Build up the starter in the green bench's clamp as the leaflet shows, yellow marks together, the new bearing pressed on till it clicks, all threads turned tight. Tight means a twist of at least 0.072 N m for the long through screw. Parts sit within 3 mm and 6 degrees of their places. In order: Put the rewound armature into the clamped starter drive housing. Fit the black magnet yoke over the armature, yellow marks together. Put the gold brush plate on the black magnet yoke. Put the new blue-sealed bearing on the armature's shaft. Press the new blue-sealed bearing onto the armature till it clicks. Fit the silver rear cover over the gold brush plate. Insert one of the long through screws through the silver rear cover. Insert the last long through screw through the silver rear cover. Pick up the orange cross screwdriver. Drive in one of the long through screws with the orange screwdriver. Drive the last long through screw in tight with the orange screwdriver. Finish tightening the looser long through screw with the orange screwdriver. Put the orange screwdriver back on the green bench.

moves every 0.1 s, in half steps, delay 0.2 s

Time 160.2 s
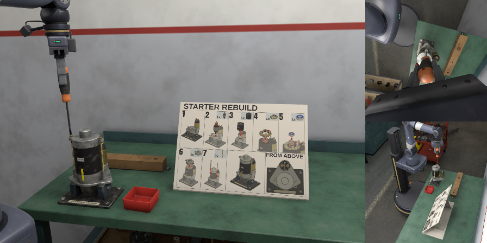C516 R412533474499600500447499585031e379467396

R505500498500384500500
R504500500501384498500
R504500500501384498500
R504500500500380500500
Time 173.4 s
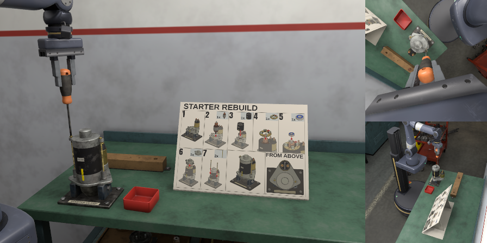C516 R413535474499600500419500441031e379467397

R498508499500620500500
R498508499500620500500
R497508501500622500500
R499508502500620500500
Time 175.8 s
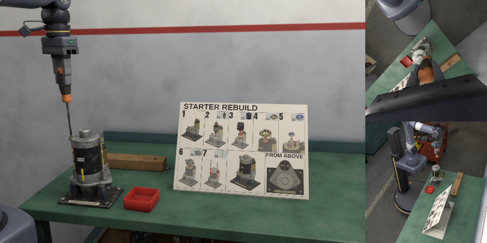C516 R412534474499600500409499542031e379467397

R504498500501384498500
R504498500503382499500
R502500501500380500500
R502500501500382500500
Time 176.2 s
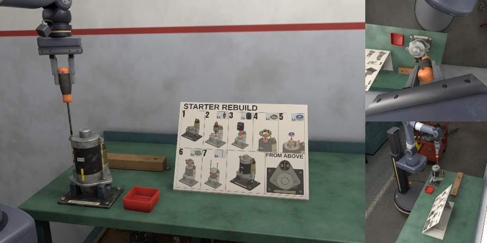C516 R413534474500600501410500457031e379467397

R503498504500382500500
R501498503500384500500
R501500503500382500500
R499500502503382499500
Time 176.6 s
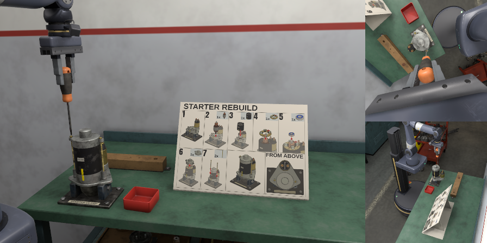C516 R413534475499600500477500403031e380467398

R499500502503382499500
R499500502500382500500
R499502502500392500500
R500508500500432500500
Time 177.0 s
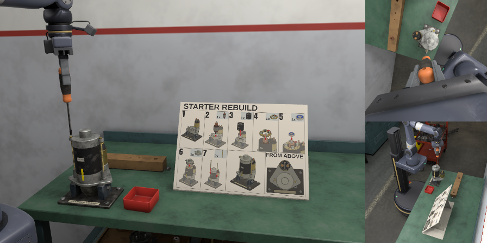C516 R413534476499600501561501421031e380467398

R498512499500476500500
R500510500
R500510500502500501500
hold
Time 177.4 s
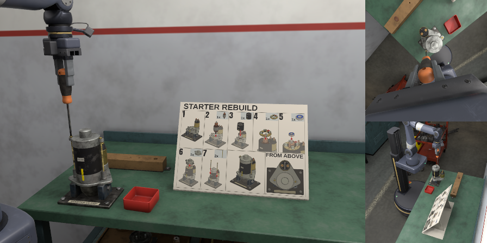C516 R413535476500600500582500443031e380467398

hold
R502508501500550500500
R503508499502600501500
R504508497502618501500
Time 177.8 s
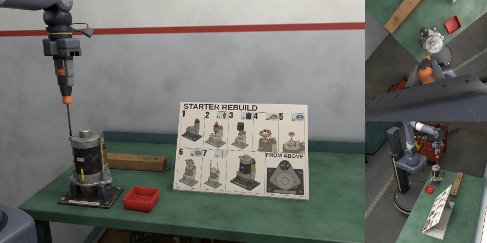C516 R413535476500600500574500433031e380467398

R504508497502618501500
R503508499500620500500
R501508498500622500500
R501508498502620501500
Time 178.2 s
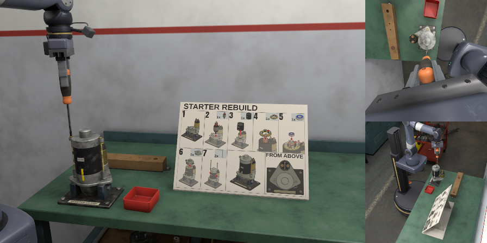C516 R413535475499600500495500400031e380467398

R501508498502618501500
R501508498500620500500
R498508499500620500500
R498508499501622498500
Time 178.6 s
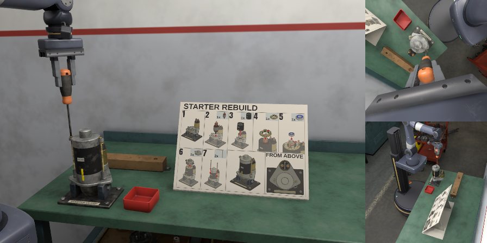C516 R413535474499600500426500432031e379467397

R498508499501620498500
R500508500500618500500
R500508500500618500500
R499508502500622500500
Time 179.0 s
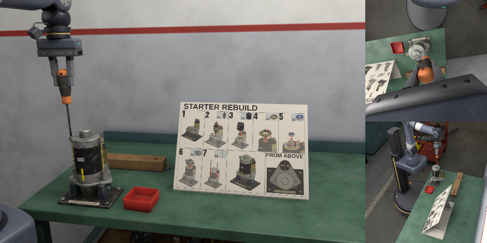C516 R412535474499600501403499526031e379467397

R499508502498622499500
R499508502498622499500
R499508502500620500500
R501508503500622500500
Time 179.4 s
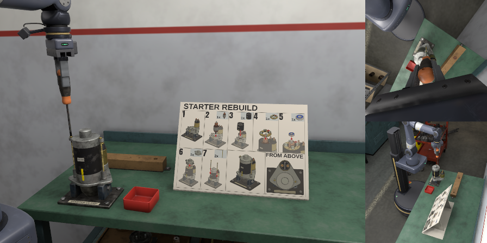C516 R412535475499600501459499591031e379467397

R501508503500620500500
R503508504499622502500
R503506504499610502500
R502500501500570500500
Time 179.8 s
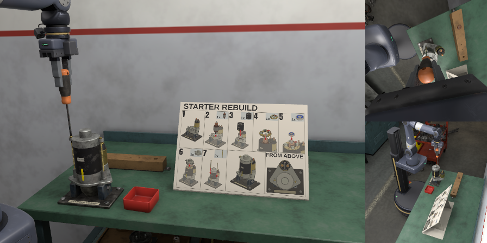C516 R411535475500600501536499593031e379467397

R500494500500518500500
R499492497500456500500
R500494496500408500500
R500496496500386500500
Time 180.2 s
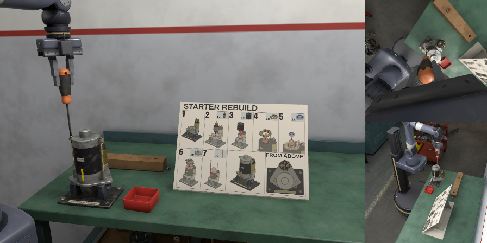C516 R412534475499600501560500580031e379467397

R502498496500382500500
R502498496500382500500
R503498495500380500500
R503500495501380498500
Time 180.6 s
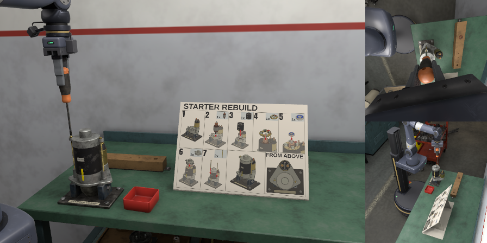C516 R412534475499600500488500599031e379467397

R504500497501384498500
R504500497500382500500
R505500498500384500500
R504500500500384500500
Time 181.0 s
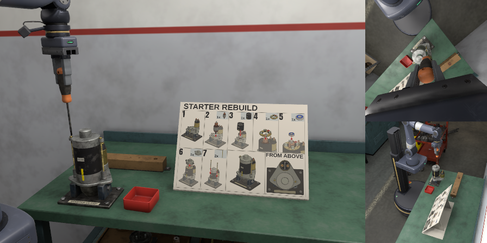C516 R412534474500600501409500542031e379467396

R504498500500380500500
R504498502500382500500
R504500502500382500500
R504500502501382498500
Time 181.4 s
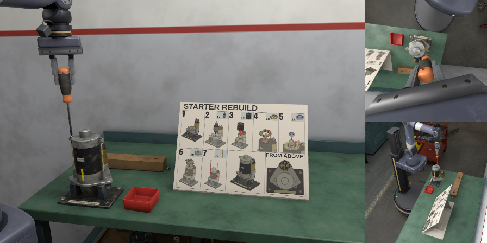C516 R413534474499600500410500456031e379467397

R502498501501384498500
R501498503500384500500
R500500504500384500500
R499500502502382501500
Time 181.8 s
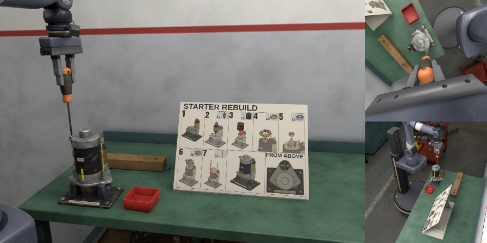C516 R413534475500600500477500403031e380467398

R499500502502380501500
R499500502500382500500
R497502501501392498500
R498508499500430500500
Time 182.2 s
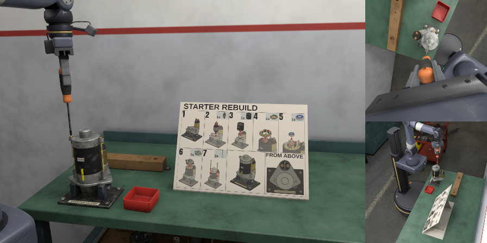C516 R413534476499600500561501421031e380467398

R500512500500476500500
R500510500
hold
hold
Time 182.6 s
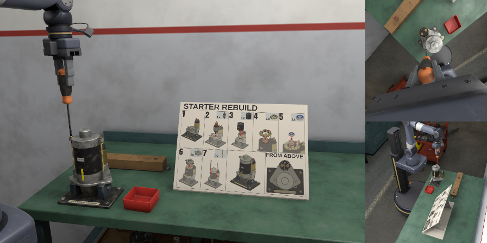C516 R413535476500600500582500443031e380467398

hold
R503508499502546501500
R503508499501592503500
R503508499499610502500
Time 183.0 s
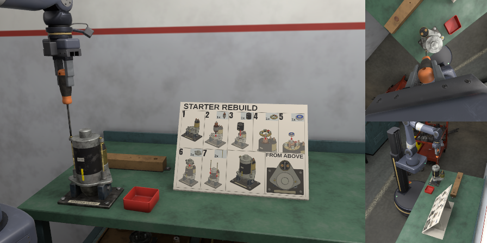C516 R413535476500600501575501434031e380467398

R503508499500612500500
R502508496500612500500
R502508496502612501500
R502508496500610500500
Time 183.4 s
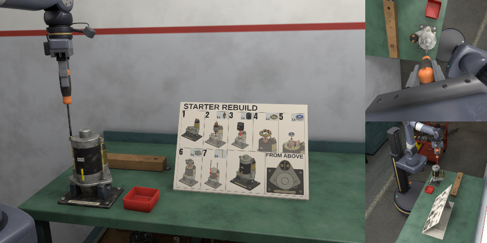C516 R413535475499600500503500400031e380467398

R501508498500610500500
R501508498500612500500
R501508498500612500500
R498508499500610500500
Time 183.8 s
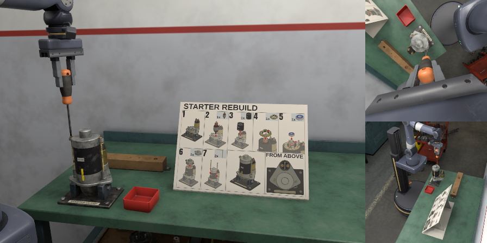C516 R413535474499600500436500423031e379467398

R498508499501612498500
R498508499501610498500
R500508500500612500500
R500508500500612500500
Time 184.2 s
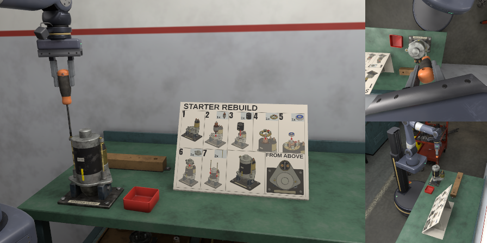C516 R412535474499600501400499504031e379467397

R499508502498612499500
R499508502498612499500
R499508502500610500500
R500508500500612500500
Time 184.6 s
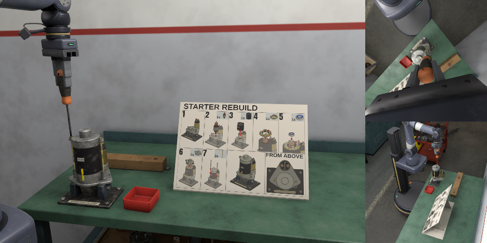C516 R412535474499600501435499576031e379467397

R501508503500604500500
R502508501498566499500
R502508501498526499500
R501508498500508500500
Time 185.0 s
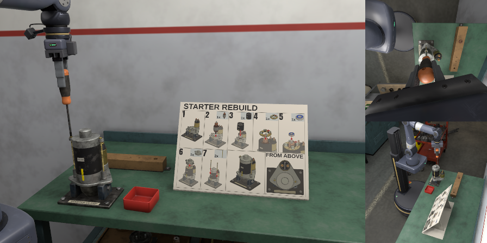C516 R411535475499600501496499600031e379467397

hold
R501506498500500500500
R503492499498490499500
R505474498498474499500
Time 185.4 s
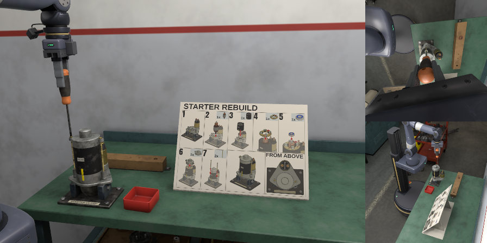C516 R411535475500600501498499600031e379467397

R510466498500444500500
R515470497500416500500
R521476495500404500500
R522482496500400500500
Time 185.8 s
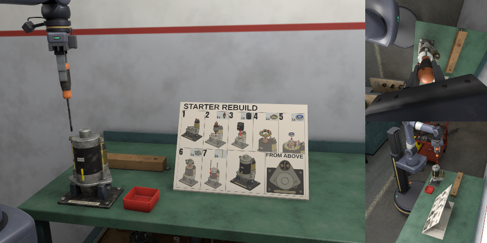C516 R413530475500600500458499591031e379467397

R522486496500400500500
R522490496501400498500
R522490496501396498500
R523492494500396500500
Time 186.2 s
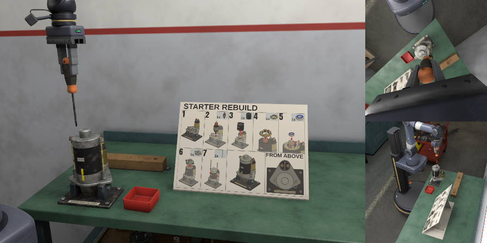C516 R418526474500600501407499538031e380467398

R523494494500398500500
R522494496501400498500
R522496496501398498500
R525498495500396500500
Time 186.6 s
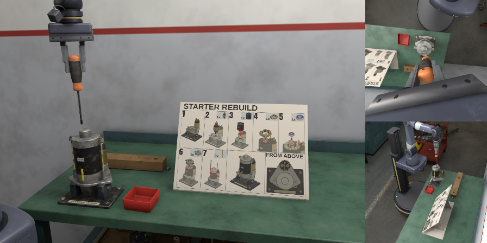C516 R423525473500600501407500462031e381467399

R525498495500400500500
R522498496501400498500
R525500495501398498500
R525502495501398498500
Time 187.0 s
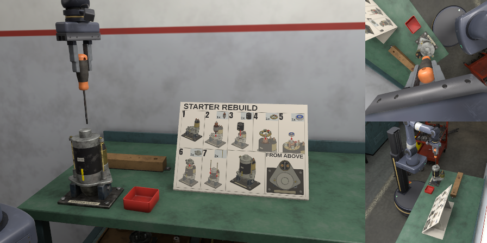C516 R428525472499600501460501408031e382467401

R528504494501398498500
R525508495501404498500
R522512496498420499500
R515514497498436499500
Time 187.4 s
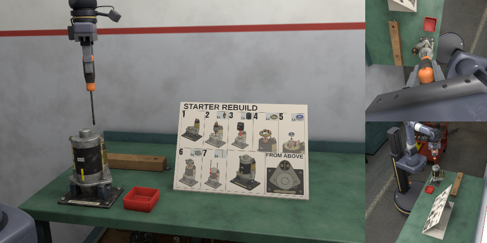C516 R434526471500600501534501406031e383467402

R508514497500458500500
R504512497502478501500
R501508498500490500500
hold
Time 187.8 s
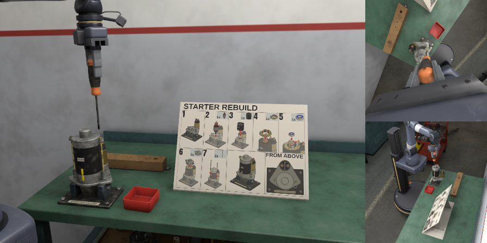C516 R436529471500600501563501422031e384467403

hold
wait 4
R505506503
R510514507
R506516505
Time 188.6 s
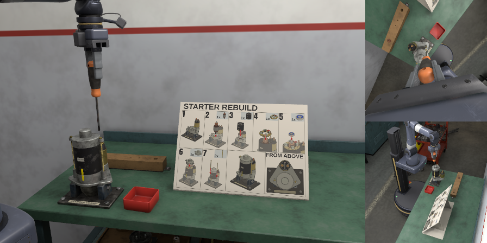C516 R436529471500600501565501424031e384467403

R500514500
R496512496
R497510496
R498508499
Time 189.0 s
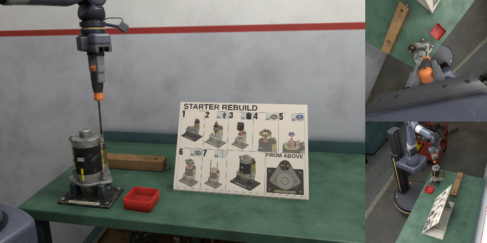C516 R437533472500600500565501424031e385467405

R498506499
R498504499
R500506500
R500504500
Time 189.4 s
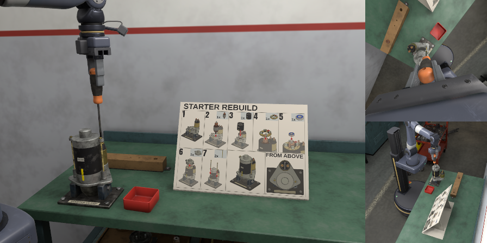C516 R437535471500600500565500424031e385467405

R500504500502500501500
hold
hold
R500506500
R500508500
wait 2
R503510499502546501500
R504510497502594501500
